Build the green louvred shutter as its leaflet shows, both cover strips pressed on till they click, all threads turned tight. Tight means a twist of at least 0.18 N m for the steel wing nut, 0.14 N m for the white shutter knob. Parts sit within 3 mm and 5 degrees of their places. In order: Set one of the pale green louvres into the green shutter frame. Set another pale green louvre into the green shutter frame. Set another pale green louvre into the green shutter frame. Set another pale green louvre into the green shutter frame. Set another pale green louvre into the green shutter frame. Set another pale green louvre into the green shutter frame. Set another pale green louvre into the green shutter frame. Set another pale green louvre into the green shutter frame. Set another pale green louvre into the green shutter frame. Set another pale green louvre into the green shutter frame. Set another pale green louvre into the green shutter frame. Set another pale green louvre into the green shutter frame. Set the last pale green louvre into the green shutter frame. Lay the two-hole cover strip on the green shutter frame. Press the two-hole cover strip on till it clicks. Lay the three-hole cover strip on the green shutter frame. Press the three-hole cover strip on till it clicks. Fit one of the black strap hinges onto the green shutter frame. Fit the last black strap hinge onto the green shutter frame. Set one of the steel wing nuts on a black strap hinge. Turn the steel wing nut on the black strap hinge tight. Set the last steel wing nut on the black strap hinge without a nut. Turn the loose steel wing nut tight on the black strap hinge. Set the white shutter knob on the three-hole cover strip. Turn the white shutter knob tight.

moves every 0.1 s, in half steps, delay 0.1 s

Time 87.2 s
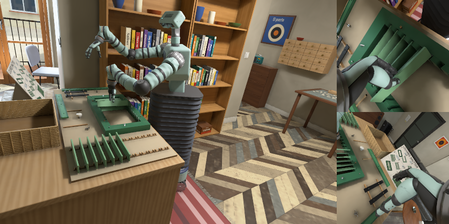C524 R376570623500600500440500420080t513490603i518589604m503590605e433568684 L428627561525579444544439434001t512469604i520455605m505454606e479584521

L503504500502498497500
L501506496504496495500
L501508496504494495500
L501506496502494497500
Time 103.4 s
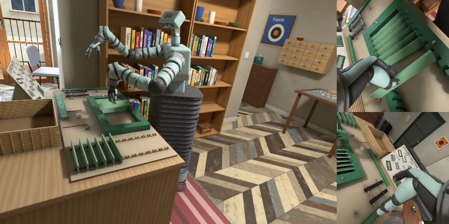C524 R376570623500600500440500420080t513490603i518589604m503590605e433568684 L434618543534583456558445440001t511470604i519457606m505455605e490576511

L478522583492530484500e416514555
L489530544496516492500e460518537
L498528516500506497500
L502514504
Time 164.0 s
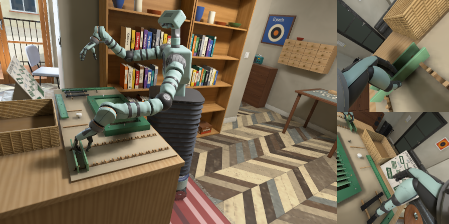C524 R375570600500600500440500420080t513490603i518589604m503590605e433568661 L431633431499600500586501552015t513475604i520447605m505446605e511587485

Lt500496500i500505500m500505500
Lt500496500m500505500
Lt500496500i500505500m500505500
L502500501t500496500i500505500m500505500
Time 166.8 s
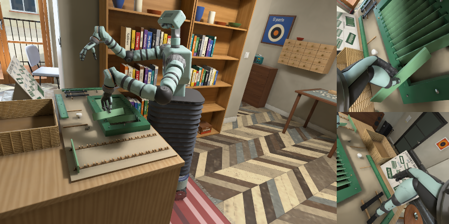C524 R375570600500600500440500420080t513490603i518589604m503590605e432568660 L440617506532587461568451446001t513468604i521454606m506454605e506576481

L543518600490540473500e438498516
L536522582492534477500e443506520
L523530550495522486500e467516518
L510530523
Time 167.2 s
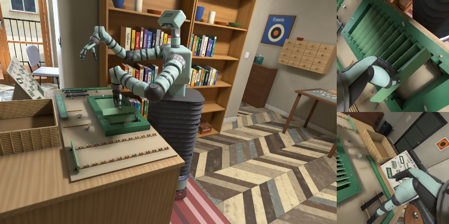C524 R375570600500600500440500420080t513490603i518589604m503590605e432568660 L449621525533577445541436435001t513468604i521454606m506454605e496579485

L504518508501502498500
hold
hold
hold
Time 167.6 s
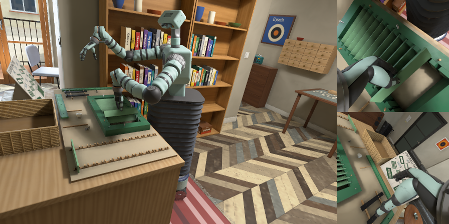C524 R376570600500600500440500420080t513490603i518589604m503590605e432568660 L449624526533577445539436434001t513468604i521454606m506454605e496580486

L502502504502500504500
L502502501502500507500t502487496i498507497m499508496
L503502500501502508500
L503504500503502510500
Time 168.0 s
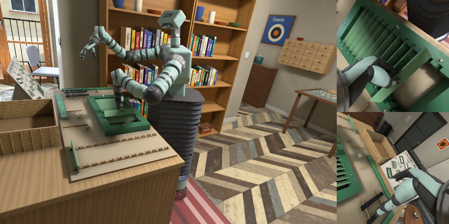C524 R375570600500600500440500420080t513490603i518589604m503590605e432568660 L449624526530578446541438433001t513468604i521455605m506454605e498581486

L503504500504502508500
L503504500502502507500
L503506500
L504508498
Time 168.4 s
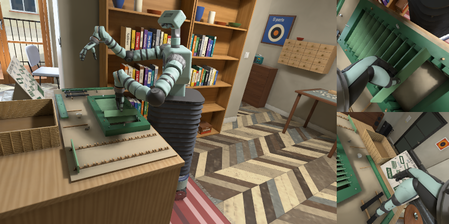C524 R376570600500600500440500420080t513490603i518589604m503590605e432568660 L449625526525581447543442431001t513468605i520455605m506454605e502583485

L505510496
L505508496
L506506499
L507504500
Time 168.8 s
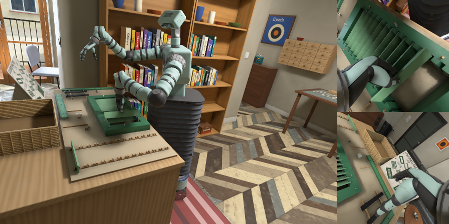C524 R375570600500600500440500420080t513490603i518589604m503590605e432568660 L450626525525581447543442431001t513468605i520455605m506454605e503583485

L506504502501498498500
L503506500502496497500
L501508496504494495500
L502508494504494495500
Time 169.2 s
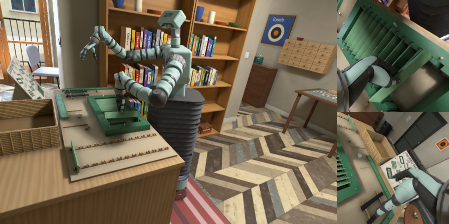C524 R375570600500600500440500420080t513490603i518589604m503590605e432568660 L450627524527581449544442431001t513468605i520455605m506454605e504583485

hold
L500502500
hold
hold
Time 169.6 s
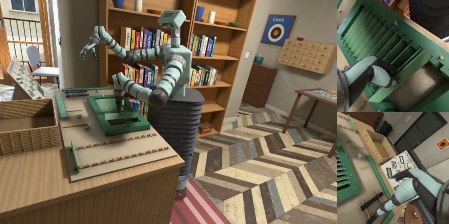C524 R376570600500600500440500420080t513490603i518589604m503590605e432568660 L451628523530582450544442431001t513468605i520455605m506454605e504583485

L503502500512498504500e518508499
L505504496524496511500
L509508492529496514500
L510512490528498516500
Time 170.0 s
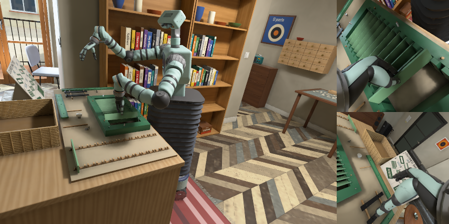C524 R375570600500600500440500420080t513490603i518589604m503590605e432568660 L451629523526588461548453426001t513468605i520455605m506454605e513586484

L508512489527500518500
L508514489526500519500
L510516490526500519500e558534519
L510516490525500516500e550532523
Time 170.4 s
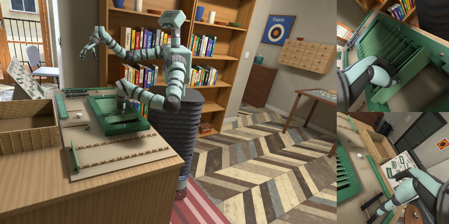C524 R376570600500600500440500420080t513490603i518589604m503590605e432568660 L452631520514597481553476419002t513468605i521454605m506454606e526593487

L509514492520500513500e538524519
L506512495514500511500
L504510498508500506500
hold
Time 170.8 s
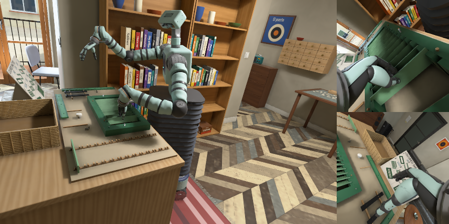C524 R376570600500600500440500420080t513490603i518589604m503590605e432568660 L453633519505600494555492417002t513468605i521453606m506453606e533597490

L500506503t502488495m499510494
hold
Lt502491497i498507498m499508496
Lt500497499i499502499m499502499
Lt500500501i500499500m499499500
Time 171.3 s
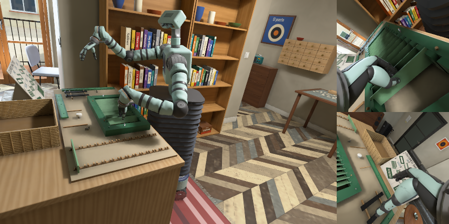C524 R376570600500600500440500420080t513490603i518589604m503590605e432568660 L453633519505600494555493417003t513468604i521453606m507453606e533597490

Lt500501500i500499500m499498500
Lt500501500i500498500m500498500
Lt500501500i500498500m500498500
Lt500503500i500496500m500495500
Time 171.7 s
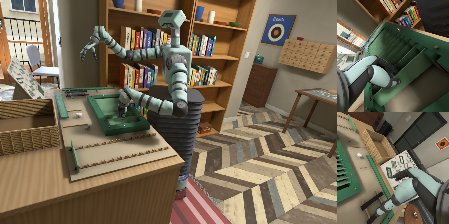C524 R376570600500600500440500420080t513490603i518589604m503590605e432568660 L453633519505600495555493416007t513471605i521450606m506451606e533597491

Lt500503500
Lt500503499m500494500
Lm500493501
L499498504t500499500
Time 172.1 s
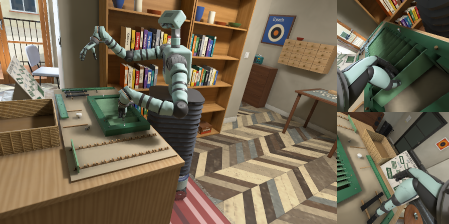C524 R376570600500600500440500420080t513490603i518589604m503590605e432568660 L453633519505600495555493416013t513474604i521447606m506451604e533597491

L495482514m501492502
L488462519m501492502
L484444501500494500500m500496501
L480436473499486502500m499502500
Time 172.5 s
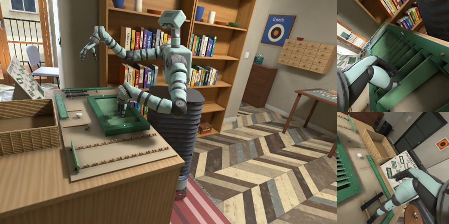C524 R375570600500600500440500420080t513490603i518589604m503590605e432568660 L451625520505600495556493418015t513473605i521447606m506443606e530592487

L467454438500472503500i499501499m499504499e484470481
L450476410502460504500m500504499e479486492
L441486399500454503500m500503499e472490494
L441488396500454503500
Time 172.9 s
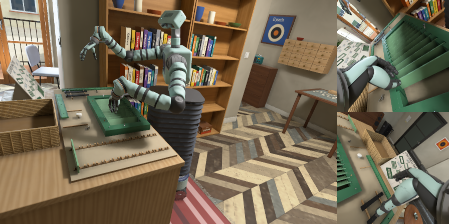C524 R376570600500600500440500420080t513490603i518589604m503590605e432568660 L440618502504600497577495436012t513473605i520448605m506447605e526588484

L441488398499454504500
L441486398499452504500
L442486397498452503500
L441488396498454503500e440488500
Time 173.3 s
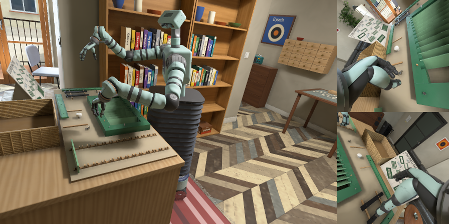C524 R375570600500600500440500420080t513490603i518589604m503590605e432568661 L427614479503600500594497467012t513473605i520448605m506448605e517585483

L439488397496454505500e434488505
L444488398496452505500
L458492396498450503500
L476502395498448503500
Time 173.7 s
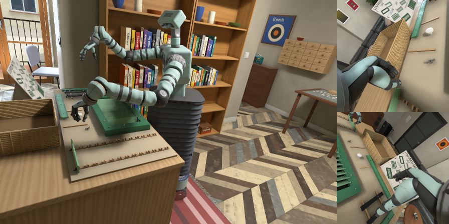C524 R375570600500600500440500420080t513490603i518589604m503590605e432568661 L414612455502600502600498502012t513473605i520448605m506448605e502581484

L504512398496448502500
L530520403496448502500
L544526411496452502500
L546534425496458499500
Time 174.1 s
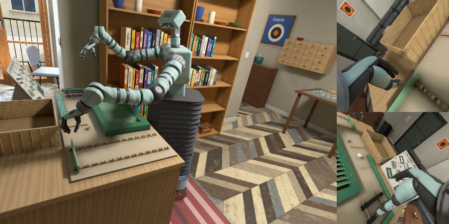C524 R375570600500600500440500420080t513490603i518589604m503590605e432568661 L419616433500600502592500540012t513473605i520448605m506448605e500578484

L532538454496472499500
L513536482497488500500
L505524496498496499500
hold
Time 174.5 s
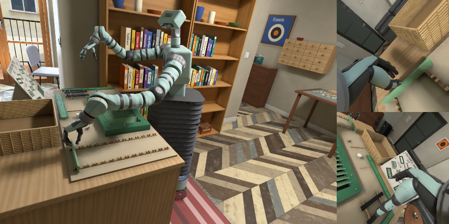C524 R375570600500600500440500420080t513490603i518589604m503590605e432568661 L422623426500600501586500551012t513473605i520448605m506448605e499579484

L503502502
hold
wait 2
L503514502t500504500i500497500m500497500
L504526501
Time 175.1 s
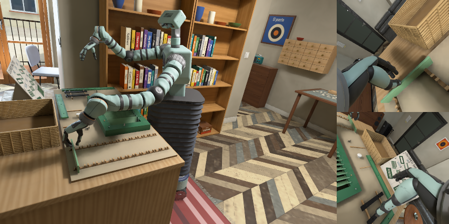C524 R375570600500600500440500420080t513490603i518589604m503590605e432568661 L423623426500600500586500551012t513473605i520448605m506448605e499580485

L504532501497500500500
L503534502
L503530502
L500522503
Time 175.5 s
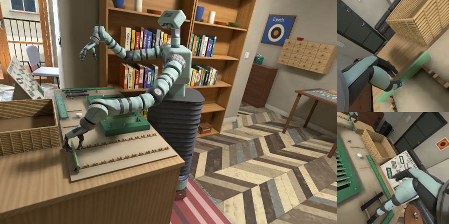C524 R375570600500600500440500420080t513490603i518589604m503590605e432568661 L423631426500600499586500551019t513477605i520445605m506445605e498582486

L500512503
hold
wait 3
Lt500494500i500504500m500505500
hold
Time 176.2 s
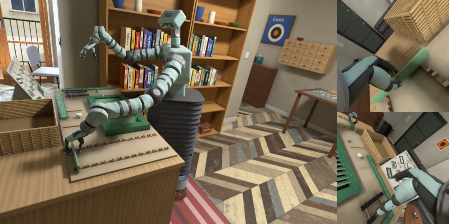C524 R375570600500600500440500420080t513490603i518589604m503590605e432568661 L423633426500600499586500551019t513477605i520445605m506445605e497582487

Lt500494500i500505500m500505500
Lt500495500i500505500m500505500
Lt500495500i500505500m500505500
Lt500495500i500505500m500505500
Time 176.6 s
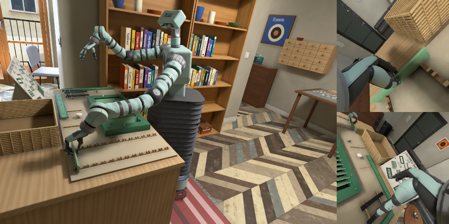C524 R375570600500600500440500420080t513490603i518589604m503590605e432568661 L423633426500600499586500551005t513470605i520451605m506452605e497582487

Lt500500499i500505500m500501500
Lt500495498i500502499m499502499
Lt501490496i499503498m499504497
Lt502484494i498505497m499506496
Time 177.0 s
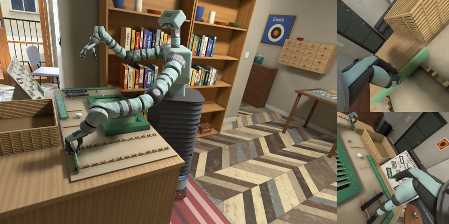C524 R375570600500600500440500420080t513490603i518589604m503590605e432568661 L423633426500600499586500551003t513470605i521454606m506453606e497582487

L503486502m500506497
L503462502
L498442513500504500500t501487495
L488428526502512501500i499507498m499507497
